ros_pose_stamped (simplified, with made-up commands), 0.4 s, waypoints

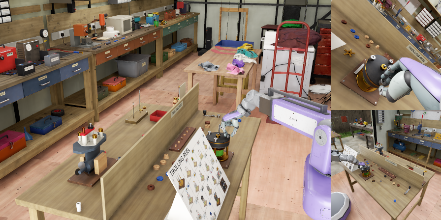R 507 -423 143, -1 -1 -100, 100 -1 -1, 16, tips 14 31 122, 24 63 123, 5 60 122, -8 30 75, -18 31 67. Base. Camera 215 1226 907, 33 -87 -36, -93 -36 0
pose: {position: {x: 0.5068, y: -0.4227, z: 0.1426}, orientation: {x: 0.709, y: 0.705, z: -0.007, w: 0.002}}
gripper: {position: 0.0156}
thumb: {thumb_x: 0.0145, thumb_y: 0.0309, thumb_z: 0.1220}
index: {index_x: 0.0243, index_y: 0.0629, index_z: 0.1227}
middle: {middle_x: 0.0050, middle_y: 0.0601, middle_z: 0.1221}
ring: {ring_x: -0.0082, ring_y: 0.0300, ring_z: 0.0754}
little: {little_x: -0.0177, little_y: 0.0313, little_z: 0.0667}
base: {forward: 0.0000, left: 0.0000, turn_left: 0.000}

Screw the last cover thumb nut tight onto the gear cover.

pose: {position: {x: 0.5097, y: -0.4208, z: 0.1430}, orientation: {x: 0.648, y: 0.762, z: -0.001, w: 0.000}}
gripper: {position: 0.0016}
thumb: {thumb_x: 0.0158, thumb_y: 0.0452, thumb_z: 0.1176}
index: {index_x: 0.0232, index_y: 0.0575, index_z: 0.1217}
middle: {middle_x: 0.0061, middle_y: 0.0547, middle_z: 0.1200}
ring: {ring_x: -0.0085, ring_y: 0.0299, ring_z: 0.0754}
little: {little_x: -0.0171, little_y: 0.0319, little_z: 0.0680}
base: {forward: 0.0000, left: 0.0000, turn_left: 0.001}
